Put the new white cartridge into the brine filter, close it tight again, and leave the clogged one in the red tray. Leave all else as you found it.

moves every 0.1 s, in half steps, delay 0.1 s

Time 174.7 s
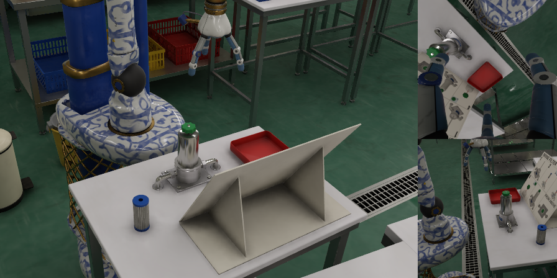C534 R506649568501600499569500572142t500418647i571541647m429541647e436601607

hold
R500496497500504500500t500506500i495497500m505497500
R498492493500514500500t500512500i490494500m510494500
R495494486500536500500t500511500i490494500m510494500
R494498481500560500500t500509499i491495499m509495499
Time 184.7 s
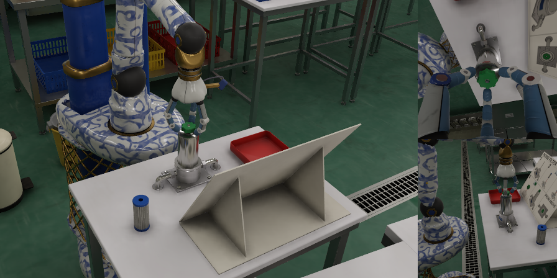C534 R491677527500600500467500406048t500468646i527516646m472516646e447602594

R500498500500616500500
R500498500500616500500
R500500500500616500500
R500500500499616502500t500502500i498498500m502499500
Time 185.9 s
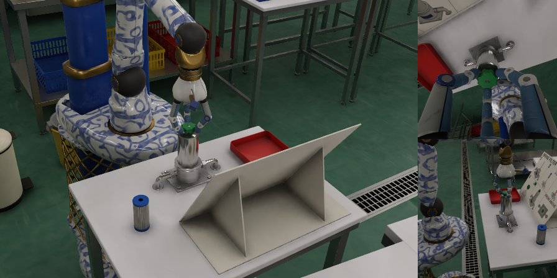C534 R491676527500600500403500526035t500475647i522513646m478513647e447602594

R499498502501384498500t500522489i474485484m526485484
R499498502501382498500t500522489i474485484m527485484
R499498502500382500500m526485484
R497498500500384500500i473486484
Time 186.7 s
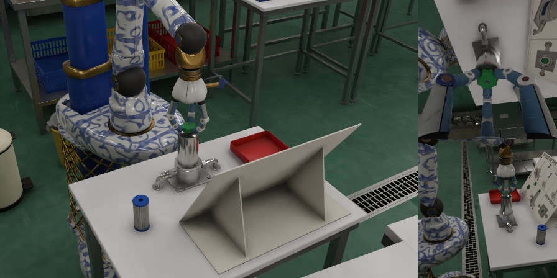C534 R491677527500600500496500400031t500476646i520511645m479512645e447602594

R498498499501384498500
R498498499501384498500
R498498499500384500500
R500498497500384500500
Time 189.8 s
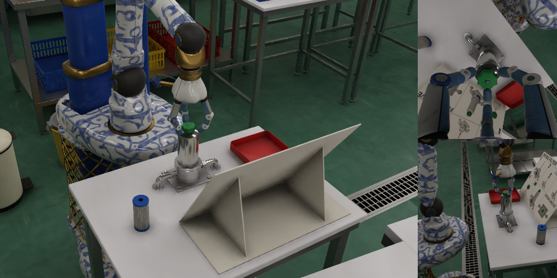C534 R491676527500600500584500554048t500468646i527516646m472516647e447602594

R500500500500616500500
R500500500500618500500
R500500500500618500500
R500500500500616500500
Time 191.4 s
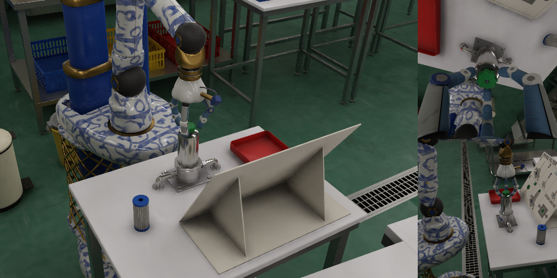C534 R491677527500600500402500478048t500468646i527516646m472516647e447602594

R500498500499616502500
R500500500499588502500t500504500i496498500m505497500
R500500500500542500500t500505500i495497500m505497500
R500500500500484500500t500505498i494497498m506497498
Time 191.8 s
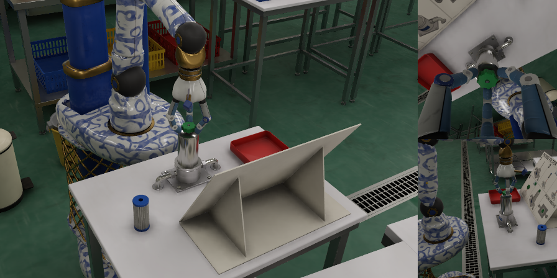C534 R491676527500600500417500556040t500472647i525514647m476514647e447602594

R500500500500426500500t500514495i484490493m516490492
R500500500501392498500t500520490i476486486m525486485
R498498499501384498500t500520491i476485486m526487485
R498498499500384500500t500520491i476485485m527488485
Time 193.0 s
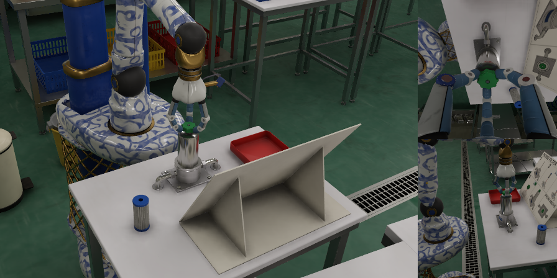C534 R491677528500600500508500400032t500476646i521512646m479511646e447602594

R500498500500382500500
R500498500500384500500
R500496500501384498500
R500498500501384498500
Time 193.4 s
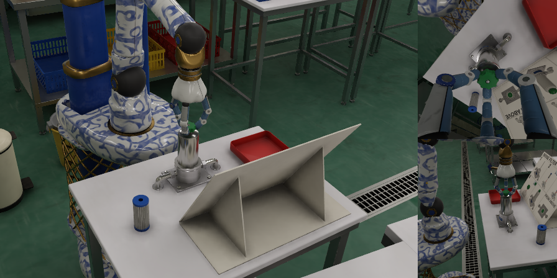C534 R491677527500600500583500444032t500477646i521512646m479511646e447602594

R502498501500384500500
R502496501500382500500t500518492m525490487
R500498500500382500500
R499498502500384500500
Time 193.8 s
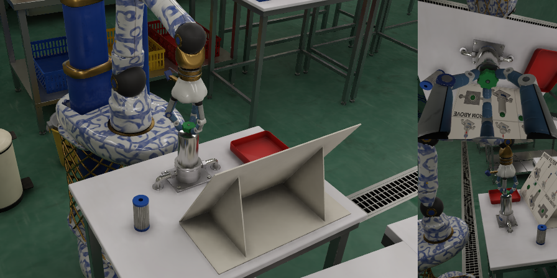C534 R491676527500600500595500530032t500476646i521512646m479511646e447602594

R499496502501384498500
R499498502501382498500t500509496i488492494m514495494
R499498502500384500500t500501500i499500500m501500500
R499498502500410500500t500499500i501500500m499500500
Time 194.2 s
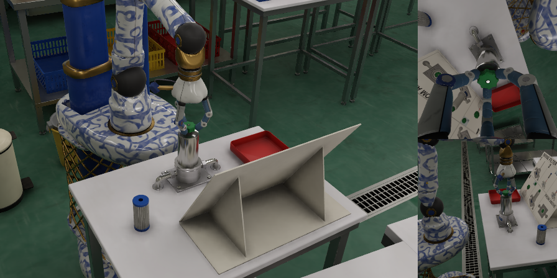C534 R491676527500600500525500597032t500476646i521512646m479512646e447602594

R499498502500458500500t500499500i501500500m499501500
R499498502500518500500t500498500i502500500m499501500
R499500502500574500500t500498500i502501500m499502500
R500500500500606500500t500495500i504503500m496503500
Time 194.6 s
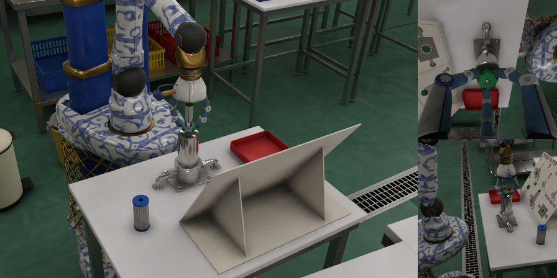C534 R491676527500600500512500599038t500473646i523513646m477512646e447602594

R500500500499616502500t500495500m496503500
R500500500499616502500t500496500i503502500
R500498500500616500500
R498498499500618500500
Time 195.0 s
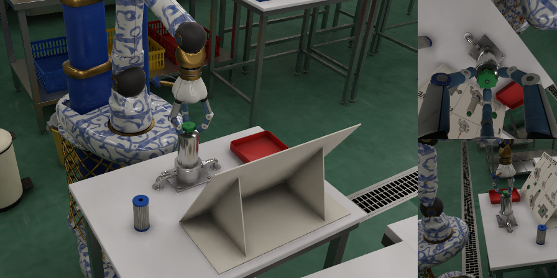C534 R491676528500600500578500563046t500468646i527516646m473515647e447601594

R500500500500618500500
R500500500500616500500
R500500500502616501500
R500500500502616501500
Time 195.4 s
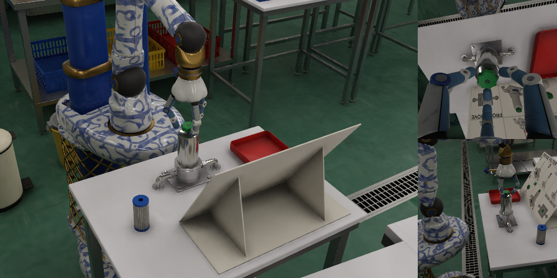C534 R491676527500600500595500467048t500468646i527516646m473516647e447602594

R500500500500616500500
R500500500499616502500
R500500500499616502500
R500500500500616500500
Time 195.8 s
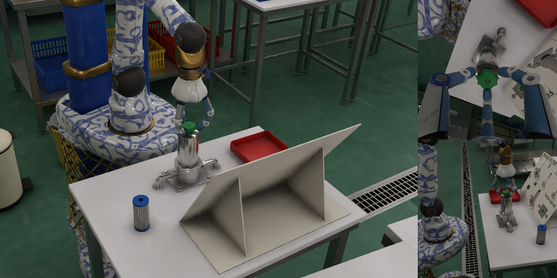C534 R491676527499600500533500406048t500468646i527516646m473516647e447602594

R500498500500616500500
R500498500500618500500
R500500500499618502500
R498500499499616502500
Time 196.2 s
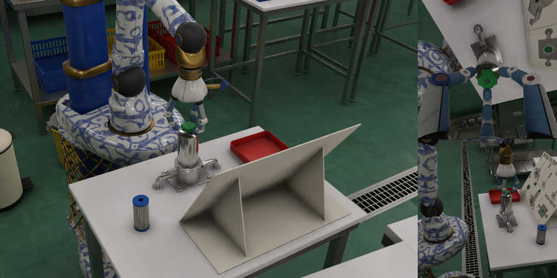C534 R491676527500600500447500415048t500468646i527516646m473516647e447602594

R500500500500616500500
R500500500500616500500
R500500500499616502500
R500500500499616502500t500504500i496498500m504498500
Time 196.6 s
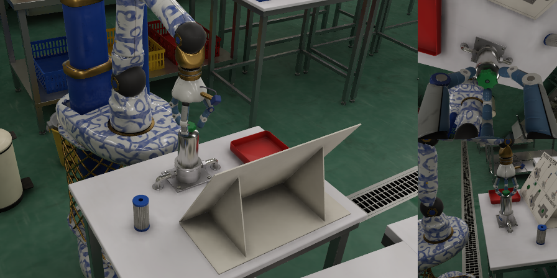C534 R491676527500600501401500489048t500468646i527516646m473516647e447602594

R500498500499616502500
R500498500500590500500t500504500i496498500m504498500
R500500500500542500500t500504500i496497500m504498500
R500500500500510500500t500504500m504498500
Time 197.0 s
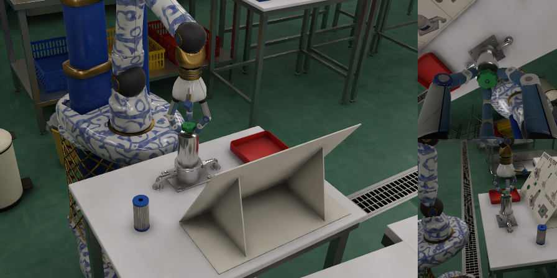C534 R491676527500600500417500556040t500472646i524514646m476514647e447602594

R500500500t500499500i500499500m501499500
Rt500506498i491495496m510494496
R500500500500472500500t500514494i482489491m519489490
R500500500500426500500t500519491i476486486m525485485
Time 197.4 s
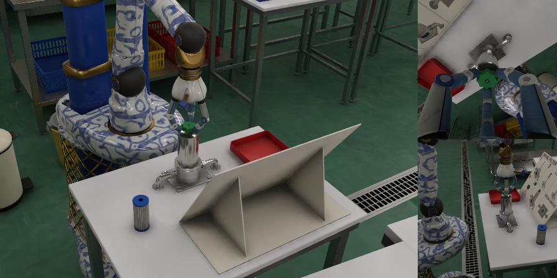C534 R491676527500600500420500559036t500474646i522513646m478513647e447602594

R500498500500394500500t500517492i478486487m524487486
R500498500500384500500t500519491i476485485m526486484
R500498500501382498500t500522489i473483482m529484481
R500498500501382498500t500525487i470481479m532482478
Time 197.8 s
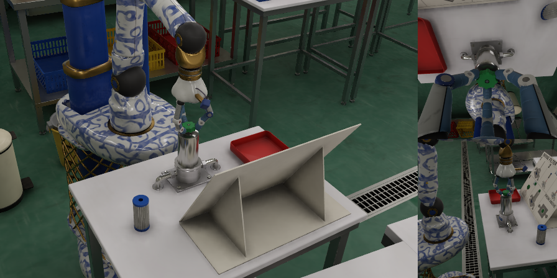C534 R491676527500600500400500493032t500476645i520512645m479512646e447602594

R500498500501384498500
R500498500501384498500
R500498500500384500500
R500498500500384500500
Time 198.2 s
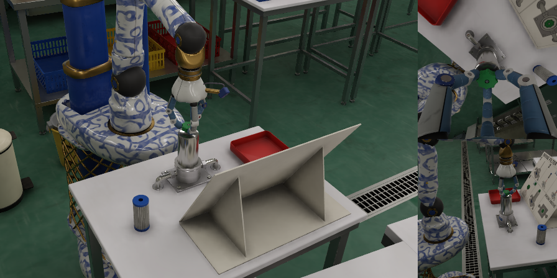C534 R491676527500600500444500417031t500476645i519512645m480512645e447602594

R500498500501382498500
R499498502501382498500
R499498502501384498500t500524487i471481479m531483479
R499498502500384500500
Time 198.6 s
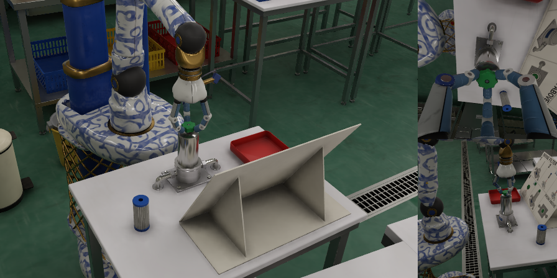C534 R491676527500600500541500409031t500476645i520513645m480512645e447602594

R500498500500384500500
R500498500500382500500
R500498500501382498500t500525487i470479478m532481478
R499498502501384498500
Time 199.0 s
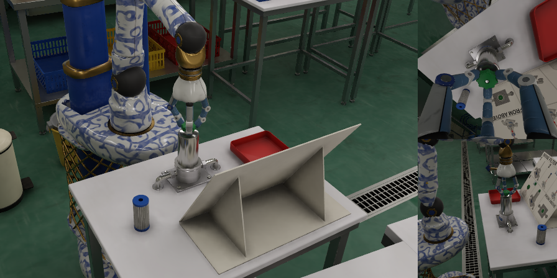C534 R491676527500600500597500475031t500476645i520512645m480512645e447602594

R497498500500384500500
R498498499500384500500
R498498499500384500500
R498498499500382500500
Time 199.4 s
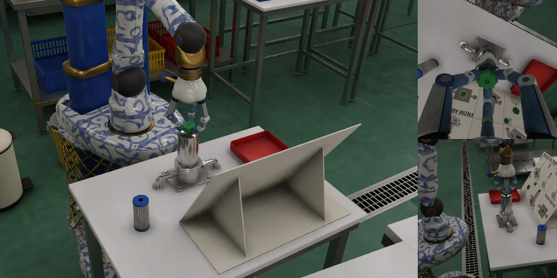C534 R491676527500600500586500550031t500476645i520512645m480512645e447602594

R498498499500382500500t500513494i484488491m517490491
R498498499500384500500t500499500i499500500m501500500
R498498499500410500500i501500500m499500500
R500498500500458500500t500499500i501500500m499501500
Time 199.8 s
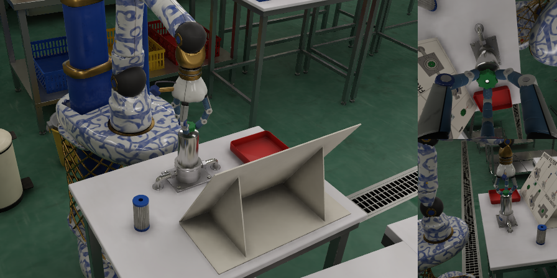C534 R491676527500600500514500599033t500476645i520513646m479513646e447602594

R500498500500516500500t500498500i502500500
R500500500500574500500t500498500i502500500m499501500
R500500500500608500500t500497500i503501500m498501500
R500500500500616500500i502501500
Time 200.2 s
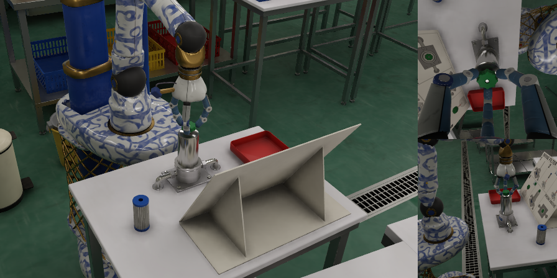C534 R491676527500600500532500595038t500473645i523514646m477515646e447602594

R500500500499616502500i502501500m498501500
R500500500499616502500i502501500m498501500
R500500500500618500500t500498501i502501500m498501500
R500498500500618500500i502501500m498500500
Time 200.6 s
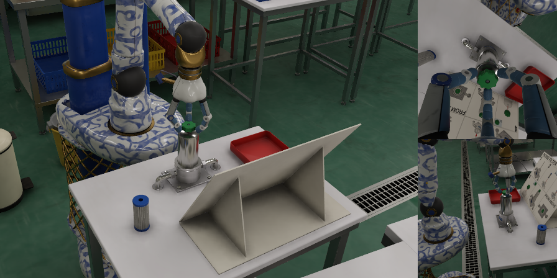C534 R491676527500600499594500534043t500471645i525515646m474516646e447601594

R500498500502616501500t500498501
R500500500500616500500i502500500m499500500
R500500500500616500500t500499500
R500500500500616500500
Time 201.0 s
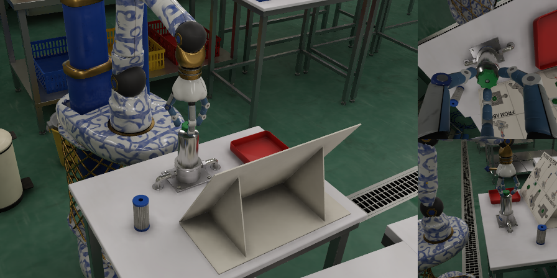C534 R491676527500600500590500457046t500469646i527516646m473516646e447602594

R500500500500616500500
R500500500500616500500
R500500500500616500500
R498500499499618502500
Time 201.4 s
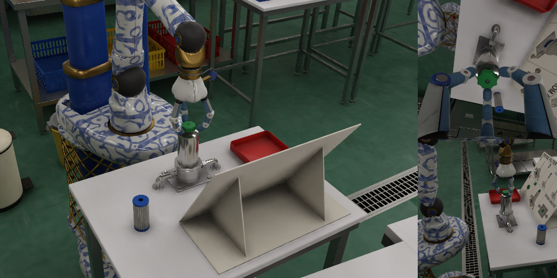C534 R491676527500600500512500401047t500468646i528516646m473516646e447602594

R498500499499618502500
R500498500500616500500
R502498501500616500500
R500500500500616500500
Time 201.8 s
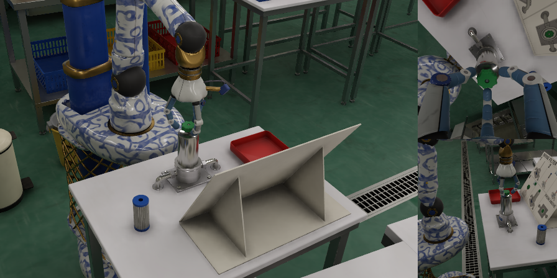C534 R491676527500600500429500429047t500468646i528516646m473516646e447602594

R500500500500616500500
R500500500499616502500
R500500500499616502500t500504500i497498500m504498500
R500500500500616500500
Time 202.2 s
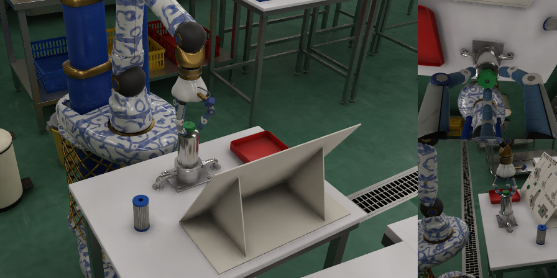C534 R491676527500600500401500511047t500468646i528516646m473516646e447602594

R500498500500590500500t500504500
R500498500500542500500t500504500i497499500m504498500
R500500500500484500500t500504500i497499500m504498500
R500500500500426500500i497499500
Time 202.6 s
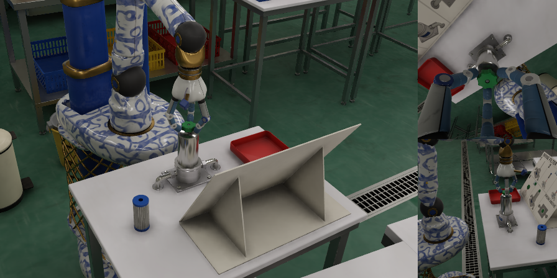C534 R491676527500600500418500557038t500474646i524514646m477513646e447602594

R500500500500394500500t500499500i497498500m499500500
R497500500500386500500t500506498i494497498m507496497
R498500499500384500500t500517493i481489491m521488489
R500500500501384498500t500526487i471483481m532482480
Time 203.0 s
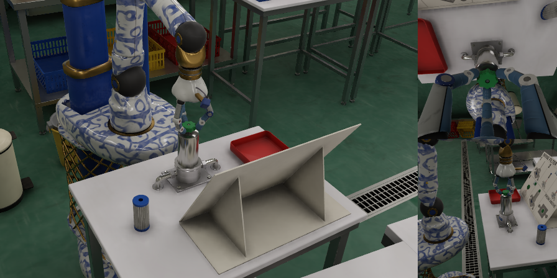C534 R491676527500600500400500493036t500474646i522513646m477512647e447602594

R500498500501384498500i472482481
R500498500501384498500t500523488i475483484m527484483
R500498500500384500500t500521490i478484486m525484485
R500498500500384500500i479484487m524485486
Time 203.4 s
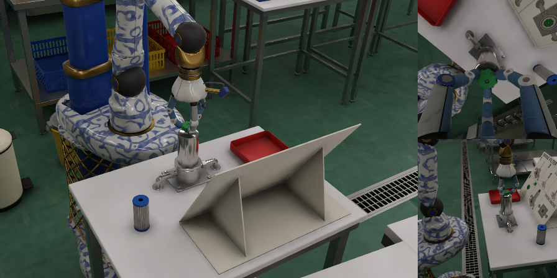C534 R491676527500600500443500418031t500476646i519513645m480512646e447602594

R500498500501384498500t500520490m523485486
R500498500501384498500t500520491i480484488m523485487
R499498502501384498500t500519491m522486487
R499498502500384500500
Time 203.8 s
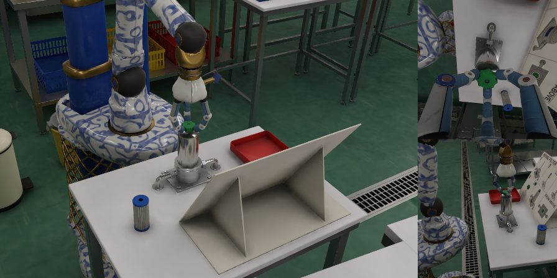C534 R491676527500600500528500404031t500476646i520513645m480512646e447602594

R499498502500384500500
R499498502501384498500
R500498500501384498500
R500498500500384500500
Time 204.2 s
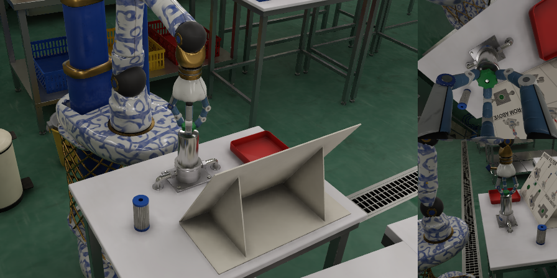C534 R491676527500600500592500462031t500476646i520513645m480512646e447602594

R497498500500384500500i481484488m521485488
R497498500500386500500
R498498499500386500500
R498498499500384500500
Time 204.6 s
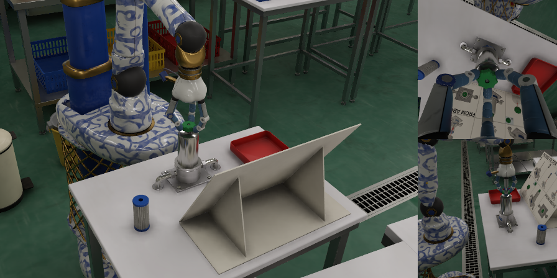C534 R491676527500600500582500557032t500476646i520513645m480512646e447602594

R498498499500384500500
R498498499500384500500
R498498499501384498500m520485488
R498498499501384498500m520484488
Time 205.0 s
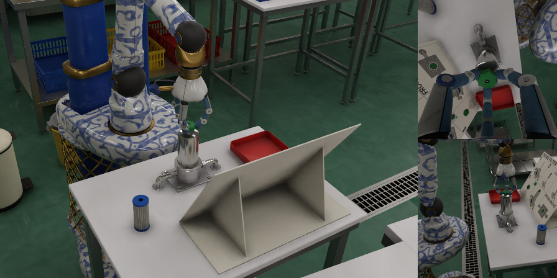C534 R491676527500600500507500600032t500476646i520513645m480512646e447602594

R500498500500412500500
R500494500500458500500
hold
Rt500518492i484486490m518486490
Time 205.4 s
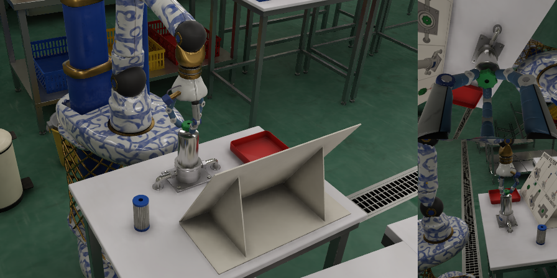C534 R491675528500600501457499590032t500476646i520512645m480511646e447602594

Rt500515494i488487493m514488493
hold
hold
R501488498500506500500t500519491i483485489m519485489
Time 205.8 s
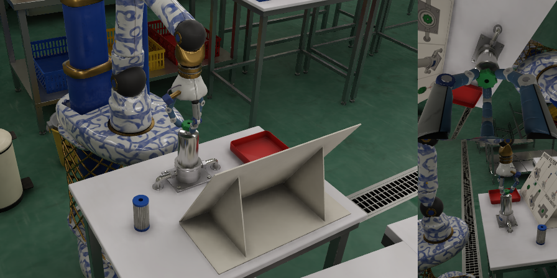C534 R491675528500600501456500590032t500475646i521512645m480511646e447602594

R501478498499516502500t500520491i482485489
R498474499499538502500t500521490i481484488m521484487
R497474498500558500500t500524488i478483485m523482484
R486476495500570500500t500526486i475481483m526481482
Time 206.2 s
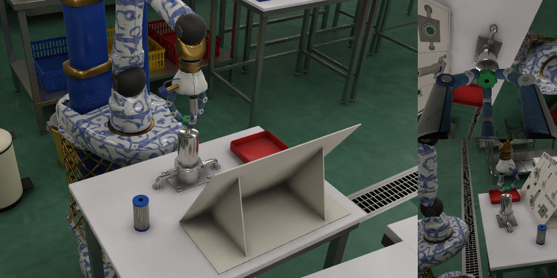C534 R491670527500600500476500597032t500475646i521512645m480511646e447601594

R476480492500576500500t500527485i474481481m527480481
R466488489500578500500t500528485i473480481
R458498486500578500500m528480480
R452510484499578502500t500529484i472480480m528479479
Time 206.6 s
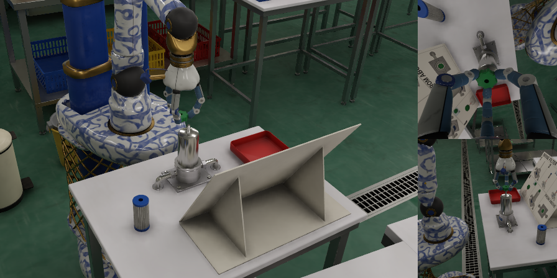C534 R485667525501600500534500594031t500475646i520511645m480511646e445601595

R452522484500578503500
R452532484502578501500
R452540484500578500500
R452546484499578502500
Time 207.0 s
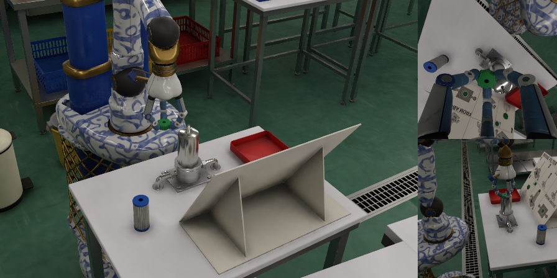C534 R474673522500600500582499558031t500475646i520512645m480511646e444601596

R455550487499576502500
R460554487499570502500
R463558490500560500500
R464566488500538500500
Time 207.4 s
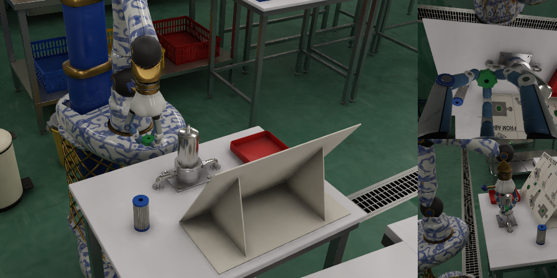C534 R464686519500600500600500500031t500475646i520512645m480511645e443601593

R461574489499518502500
R461584489
R466592489
R478582493i473479480m527479480
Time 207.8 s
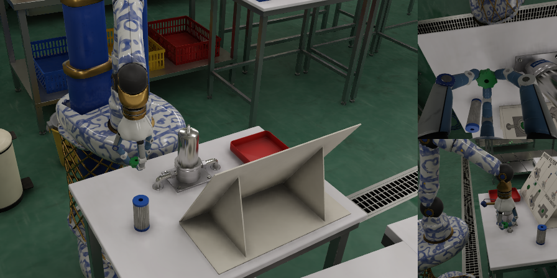C534 R455705516500600501600500492031t500475646i520512645m480511645e446603585

R488564496
R496542499
R499522502
R499508502t500527486i476481483m524480483
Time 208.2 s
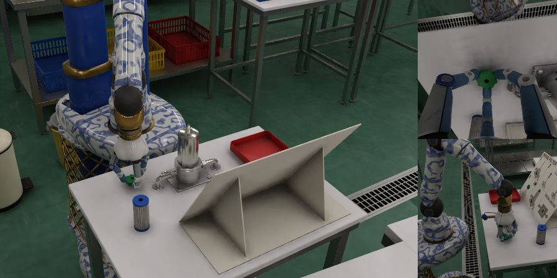C534 R454715515500600500600500492031t500475646i520512645m480511645e447604580

R500502500t501521490i482484489m517483489
hold
Rt501523488
Rt500519491i486488492m514488492
Rt500507498i495496498m505496498
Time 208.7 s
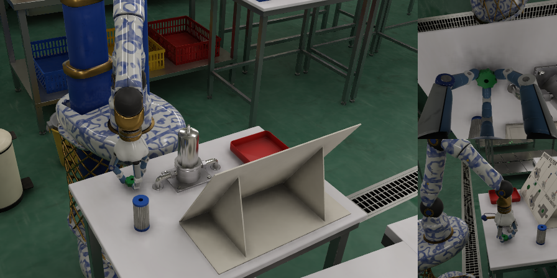C534 R454716515500600500600500492032t500475646i520511645m480510646e447605580

R500498500t500499500i501500500m500501500
Rt500499500i501500500m499500500
Rt500498500i501501500m499500500
Rt500498500i501501500m498500500
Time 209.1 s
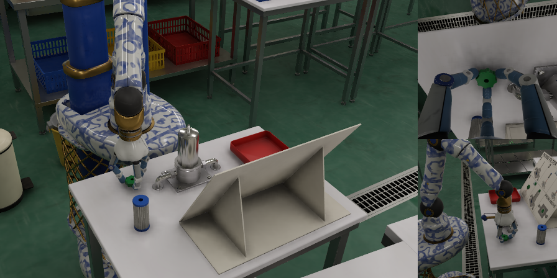C534 R454716515500600500600500492036t500472647i522512646m478512646e447605580

R500496500t500495500i505503500m494503500
R500482500t500493500i507504501m492505500
R500462500t500499500i503502501m497503500
R503438500t500496500i506503501m495504501
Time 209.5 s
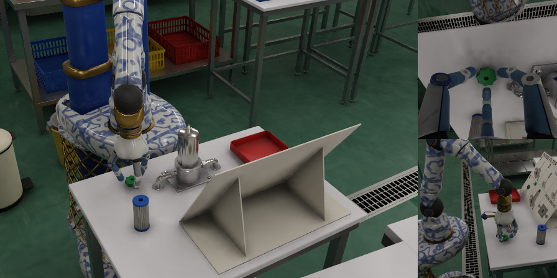C534 R454713516500600500600500493048t500467647i527516646m472515646e447604581

R507420500t500491500i509505500m492506500
R513414502t500488500i511506500m489507500
R522418507
R537428510501494498500i505503500
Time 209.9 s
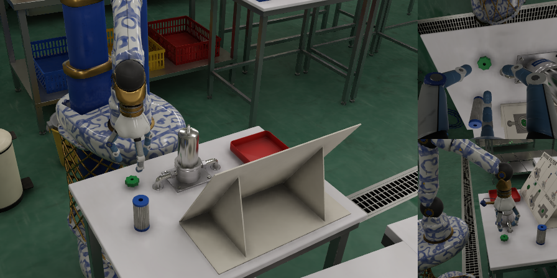C534 R456695516500600499600500492067t500458647i536520646m464521647e444602589

R552440517501484498500m498501500
R571452522502464501500
R587458527502446501500
R593464529501438498500
